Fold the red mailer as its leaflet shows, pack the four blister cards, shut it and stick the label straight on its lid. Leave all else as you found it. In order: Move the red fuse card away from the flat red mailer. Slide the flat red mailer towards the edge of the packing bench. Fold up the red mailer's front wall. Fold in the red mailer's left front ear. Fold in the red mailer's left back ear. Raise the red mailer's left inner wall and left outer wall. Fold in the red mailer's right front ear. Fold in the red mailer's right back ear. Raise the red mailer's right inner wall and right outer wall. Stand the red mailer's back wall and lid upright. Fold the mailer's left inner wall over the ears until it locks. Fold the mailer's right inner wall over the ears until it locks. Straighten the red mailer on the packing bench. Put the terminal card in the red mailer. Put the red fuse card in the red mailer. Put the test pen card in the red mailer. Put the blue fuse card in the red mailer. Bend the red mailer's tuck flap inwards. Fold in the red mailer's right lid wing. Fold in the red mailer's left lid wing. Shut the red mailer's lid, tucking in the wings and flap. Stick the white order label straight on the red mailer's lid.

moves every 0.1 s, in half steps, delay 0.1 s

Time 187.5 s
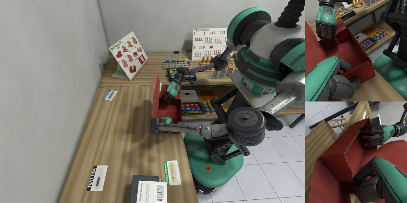C544 R521667424447585506488500401000t514540623i519552624m505553625r488554622l472550610e620630484 L523670363530595497483502402004t517448619i523429629m504429625r483431624l470408608e570591314

hold
R502504501500502500500
hold
hold
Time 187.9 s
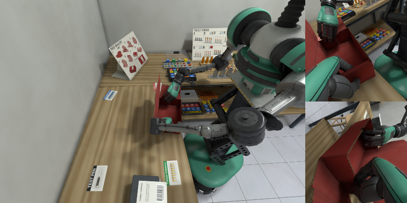C544 R521667424446584507487500401000t514540623i519552624m505553625r488554622l472550610e621630484 L523670363530595497483502402004t517448619i523429629m504429625r483431624l470408608e570591314

R498502499t503518493i501489496m500493497
R498500499t501506498i501496499m500498499r500499499
R498500499t500499500i500501500m500501500r500501500l500501500
Rt500499500r500502500l500502500
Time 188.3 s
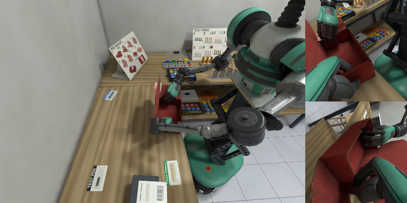C544 R521667423446584507487500401000t514539624i520553625m504553626r487554622l472550610e620630484 L523670363530595497483502402004t517448619i523429629m504429625r483431624l470408608e570591314

Rt500499500i499502500m500502500r500502500l500503500
Rt500498500i499502500m500503500r500503500l500503500
Rt500495500i499506500m500507500r500507500l501506500
R500494500t501488500i501512500m500512500r500512500l500516500
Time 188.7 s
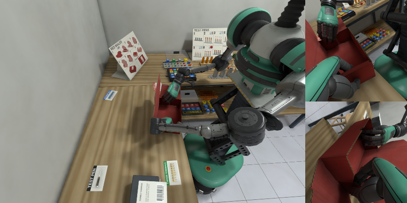C544 R521667423446584507487500401004t514537624i518555625m504556626r488557622l472554610e620630484 L523670363530595497483502402004t517448619i523429629m504429625r483431624l470408608e570591314

R504464500t501487501i502514501m500514500l500515500
R512434500i502511501r500510500l500510500e498494515
R531430500t500495500m500505500l500508499
R548442502i501502500
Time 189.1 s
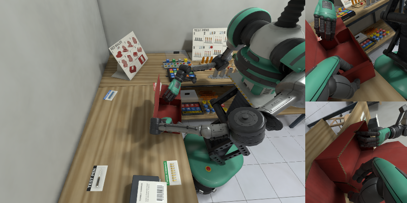C544 R523657423446584507487500401032t515524625i520570626m504571625r487570622l472569610e621629486 L523670363530595497483502402004t517448619i523429629m504429625r483431624l470408608e570591314

R566460503
R572472505l500501500
R565480505
R554486503
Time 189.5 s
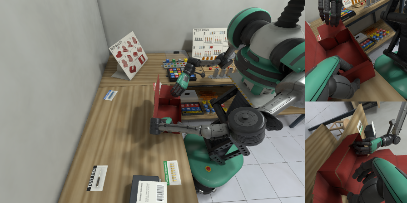C544 R538649424446584507487500401033t515523624i521571625m504571626r487572622l472574609e633626491 L523670363530595497483502402004t517448619i523429629m504429625r483431624l470408608e570591314

R541490502
R529492502e524488515
R515496502
hold
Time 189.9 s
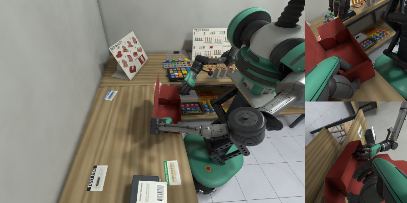C544 R546647425446584507487500401033t515523624i521571625m504571626r487572622l472573609e639624493 L523670363530595497483502402004t517448619i523429629m504429625r483432624l470408608e570591314

hold
hold
Rt504502501i500505500m500501500
Rt529515498i501523500m500512503r500505501l500501500
Rt548535485i503545492m499535503r498524501l497510499
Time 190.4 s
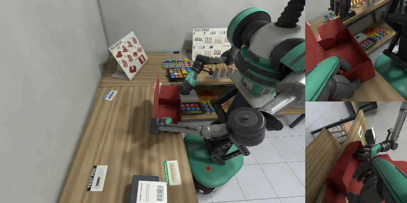C544 R546647425446584507487500401034t517524625i521574626m504572626r487572622l472573609e639624493 L523670363530595497483502402004t517448619i523429629m504429625r483432624l470408608e571591314

Rt547554468i505561475m500563490r497544496l492527494
Rt520561457i504545476m500561480r496556483l490540483
Rt494551461m501544475r497544480l492534482
Rt485529478i501509491
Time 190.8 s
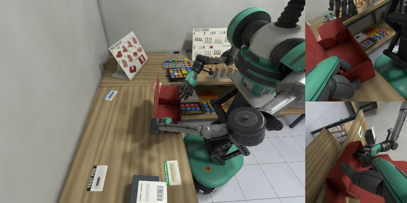C544 R546647425446584507487500401039t571584589i525636604m504639615r484625614l463607599e639624493 L523670363530595497483502402004t517448619i523429629m504429625r483432624l470408608e571591314

Rt491509493i500501500m500507494
Rt497494506i494479517m499480514r500492505l500499500
Rt495479513i491444529m499432520r502455517l502478512
Rt485466513i492420522m501401488r505414497l509442510
